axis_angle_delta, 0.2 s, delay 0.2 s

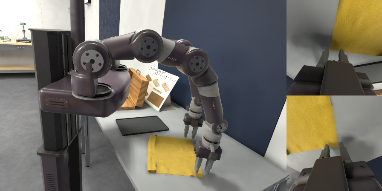R 499 -93 31, -5 0 -100, 100 1 -5, 34. L 499 174 32, -4 0 -100, -100 1 4, 34. Base. Camera 225 -722 562, -1 94 -34, 99 4 9

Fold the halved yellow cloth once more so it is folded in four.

right position: 0.0 -0.1 -1.6; rotation: 0.19 -0.98 -0.03 0.2
left position: 0.0 0.0 -1.8; rotation: -0.39 0.92 0.02 0.1
base: 0.0 0.0 0.0
